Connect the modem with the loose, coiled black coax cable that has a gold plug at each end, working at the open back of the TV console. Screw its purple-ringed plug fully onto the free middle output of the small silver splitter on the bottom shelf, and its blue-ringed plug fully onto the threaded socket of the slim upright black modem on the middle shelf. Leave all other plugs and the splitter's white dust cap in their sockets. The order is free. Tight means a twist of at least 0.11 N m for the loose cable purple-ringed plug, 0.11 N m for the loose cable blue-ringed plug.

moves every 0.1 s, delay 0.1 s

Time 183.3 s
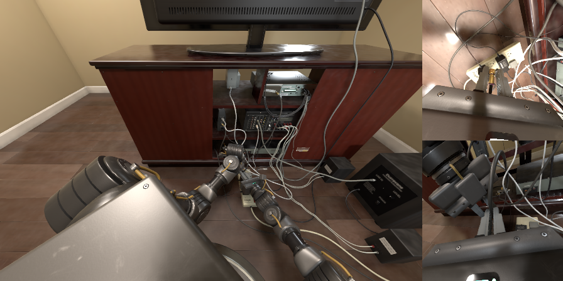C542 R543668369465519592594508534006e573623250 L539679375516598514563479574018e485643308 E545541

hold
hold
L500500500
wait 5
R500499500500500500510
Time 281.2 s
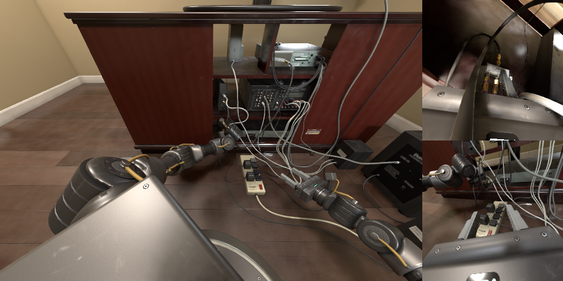C541 R579631344457524587590500544060e617604222 L515648437484560578592480534031e462615350 E545541

L500501500
L500505500
L500509500500500501500
L501510500498500506500
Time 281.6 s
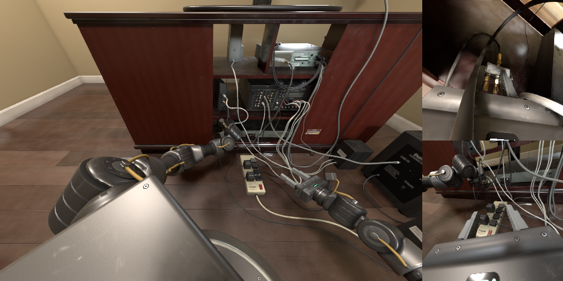C541 R579631344457524587590500544060e617604222 L515649437484560578592480534031e462616350 E545541

L502507501496500511500
L503506501494500515500
L503507500493500516500
L502508499495500512500
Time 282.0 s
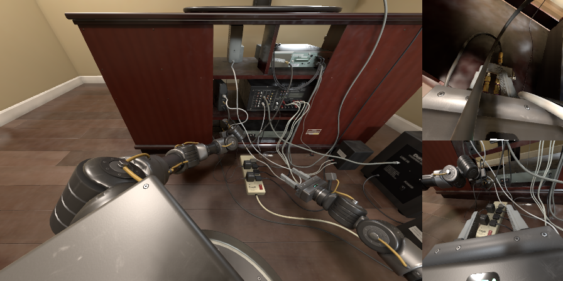C541 R587630343458524588590500543060e624603221 L524649438476561576594494534032e475612351 E545541

hold
hold
L498506500498500501500
hold
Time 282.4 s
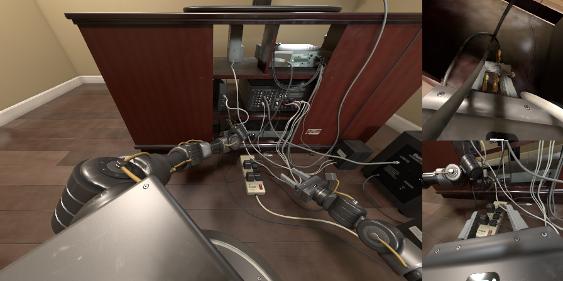C541 R579631344457524587590500544060e617604222 L517650438471560574594502535032e471611352 E545541

L499506499
hold
L499504499499500500507
L498501499
L498497499500500496500
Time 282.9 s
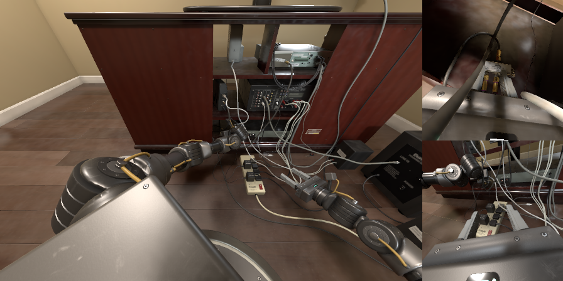C541 R579631344457524587590500544060e617604222 L516650438471561574594503535034e471611352 E545541

L499493499503500490500
L500491498505500486500
L500494494506500484500
L501497493504500487500
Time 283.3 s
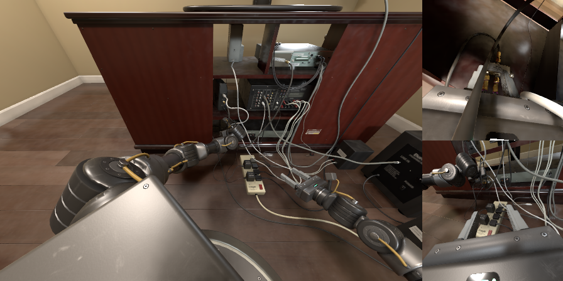C541 R579631344457524587590500544060e617604222 L516648437479561576593489534039e466613352 E545541

L501499495502500493500e488505498
hold
hold
L500500500500500500493
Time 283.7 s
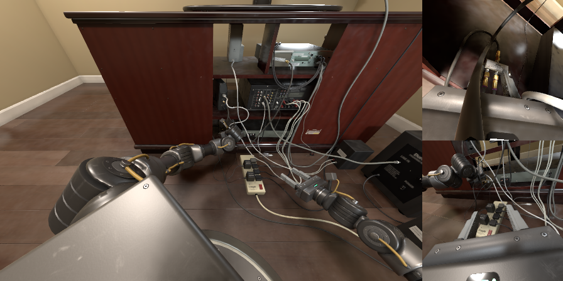C541 R579631344457524587590500544060e617603222 L516648435484560578592480534039e461615350 E545541

hold
hold
hold
hold
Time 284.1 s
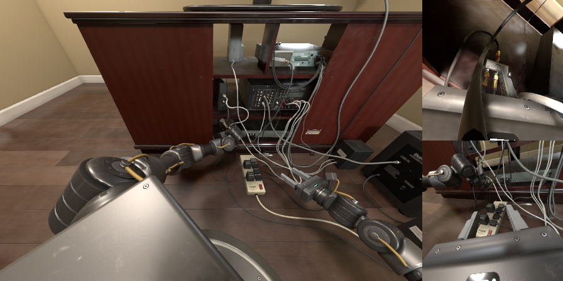C541 R579631344457524587590500544060e617603222 L516648435484560578592480534032e461615351 E545541

hold
L500505500
L500510501500500501500
L500511501498500506500
L501507501496500511500
L502505501494500515500
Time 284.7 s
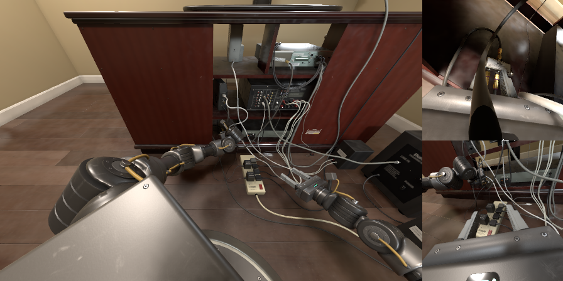C541 R579631344457524587590500544060e617603222 L516650436483560578592482534033e463615350 E545541

L502506501493500516500
L501505500495500512500
L500504500498500505510
L499502500499500501504
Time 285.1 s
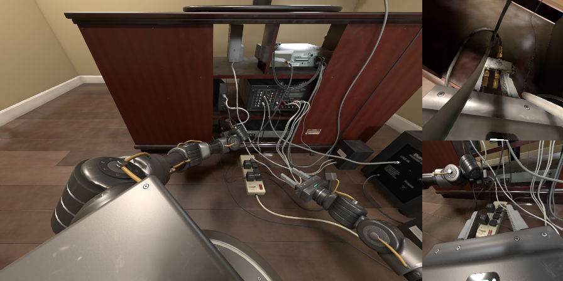C541 R579631344457524587590500544060e617604222 L517651436472561574594502535035e470611352 E545541

L499499500500500499500
L499494499502500494500
L498489499504500489500
L498489499505500485500
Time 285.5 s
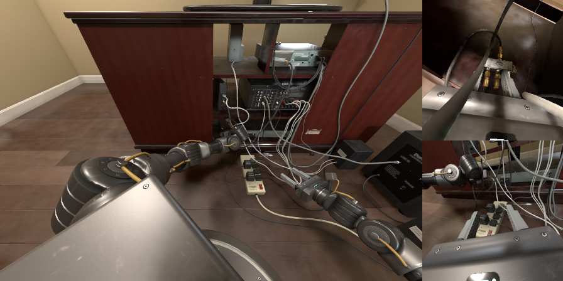C541 R579631344457524587590500544060e617603222 L517650436473561574594499535039e469611352 E545541

L498494500505500485500
L498498500504500490500
hold
hold
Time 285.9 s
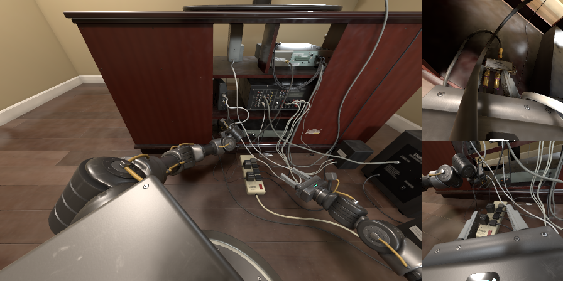C541 R579631344457524587590500544060e617603222 L516648436484561578592481534039e462615350 E545541

L500500500500500500493
hold
hold
hold
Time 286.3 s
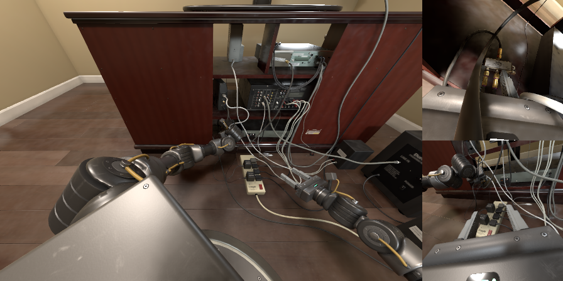C541 R579631344457524587590500544060e617603222 L516648436484560578592480534034e462615350 E545541

hold
L500505500
L500509500500500501500
L501510500498500505500
L501508500496500511500
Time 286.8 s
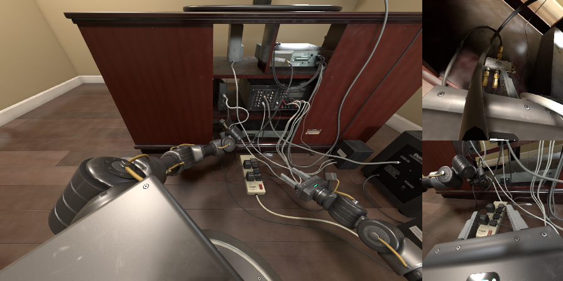C541 R579631344457524587590500544060e617603222 L516649436484560578592480534033e462616350 E545541

L502506500494500515500
L502506500493500516500
L501506500495500512500
L500505499497500506500
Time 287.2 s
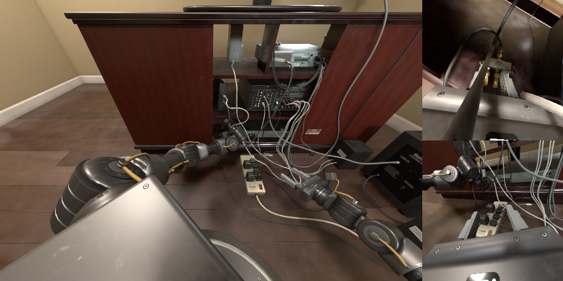C541 R579631344457524587590500544060e617604222 L517651436474561575594497535034e469612352 E545541

L500504499
hold
hold
hold
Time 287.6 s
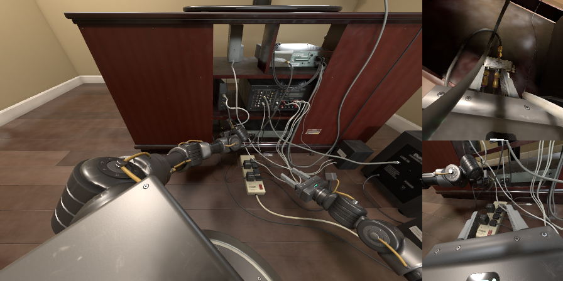C541 R579631344457524587590500544060e617604222 L517651436471561574594503535034e471611352 E545541

L499502499499500500504
L499500499500500498500
L499495499502500493500
L499489499504500488500
L498489500505500485500
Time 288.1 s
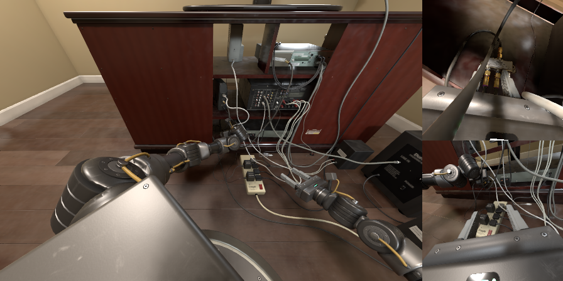C541 R579631344457524587590500544060e617603222 L517650436474561575594497535038e469612352 E545541

L497494500505500485500
L497499499503500490500
hold
hold
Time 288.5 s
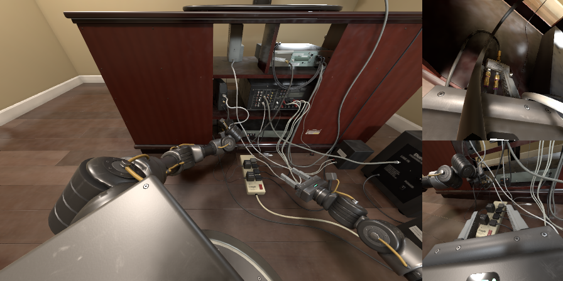C541 R579631344457524587590500544060e617603222 L516648435485561578592480534038e462615350 E545541

L500500501501500500493
hold
L500500500
hold
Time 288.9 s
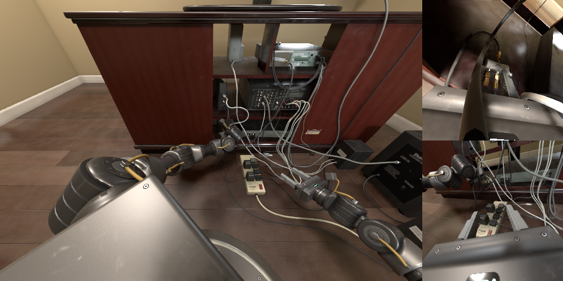C541 R579631344457524587590500544060e617603222 L516648436485560579592479534035e462616350 E545541

hold
L500505500
L501509500499500501500
L501510500497500506500
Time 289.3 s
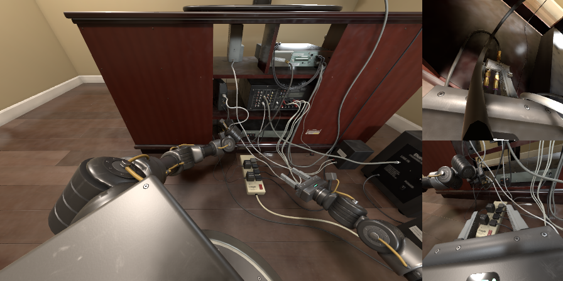C541 R579631344457524587590500544060e617603222 L516649436484560579592480534031e462616350 E545541

L502506501496500511500
L502506501494500515500
L502507500494500516500
L500507499495500512500
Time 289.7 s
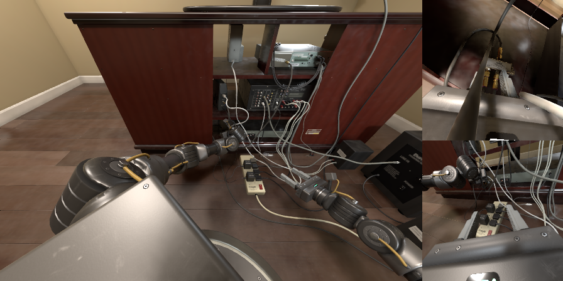C541 R579631344457524587590500544060e617604222 L517650436476561575594494534033e467613351 E545541

L499506499497500506505
L498503499
L498501499499500499500
L498495499501499494500
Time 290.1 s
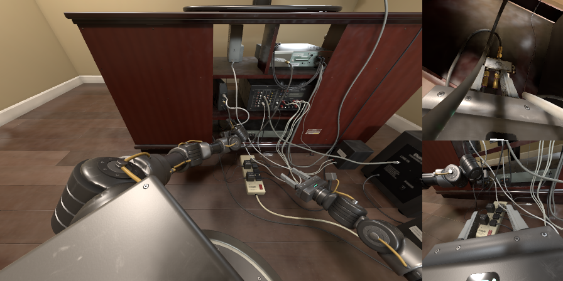C541 R579631344457524587590500544060e617604222 L517651436472561574594502534034e471611352 E545541

L498490499504499488500
L498490499505500485500
L497495500505500485500
L498499500504500490500
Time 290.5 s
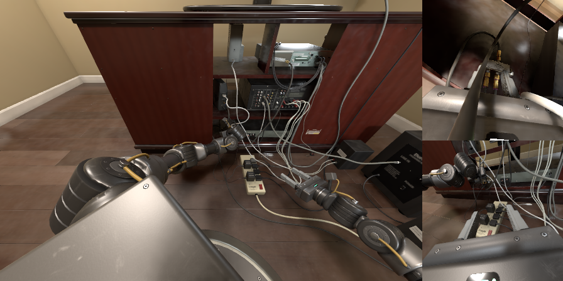C541 R579631344457524587590500544060e617603222 L516648436481561577593486534039e465613351 E545541

hold
L500499500
L500500500500500500493
hold
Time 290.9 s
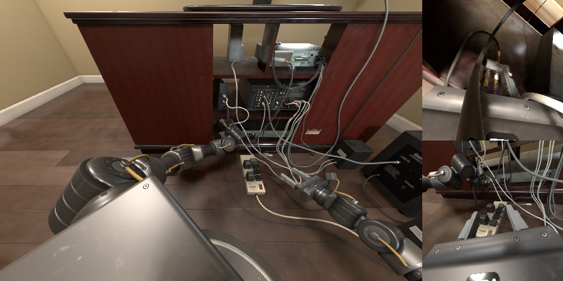C541 R579631344457524587590500544060e617603222 L516648436484560578592480534039e462616350 E545541

hold
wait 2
L500505499
L500509499499500501500
L501510500498500506500
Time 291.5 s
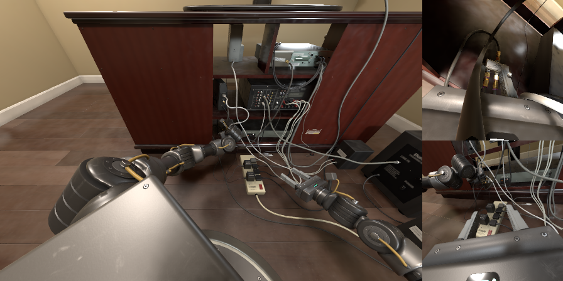C541 R579631344457524587590500544060e617603222 L516648436484560578592480534032e462616350 E545541

L502506501496500511500
L502506501494500516500
L502507500493500516500
L500507500495500512500
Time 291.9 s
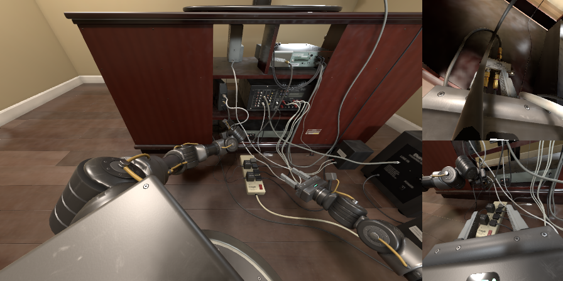C541 R579631344457524587590500544060e617604222 L517650436479561577593489534032e467614351 E545541

L499505499497500506504
L499503499
L499500499499500498500
L499494499501500493500
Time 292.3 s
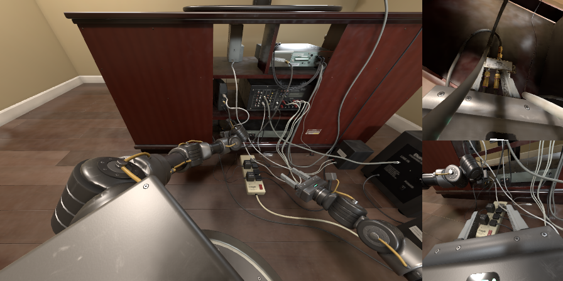C541 R579631344457524587590500544060e617604222 L517651436471561574594503535038e471611352 E545541

L498489499504500488500
L498490499506500485500
L497495500506500486500e478509496
L498499500504500491500
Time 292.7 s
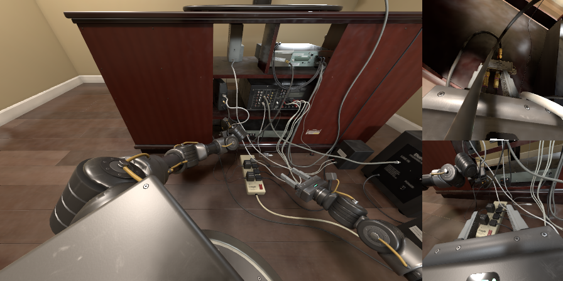C541 R579631344457524587590500544060e617603222 L516648436479561576593489534038e465614351 E545541

hold
L501499500500500499500
L500499500500500499494
hold
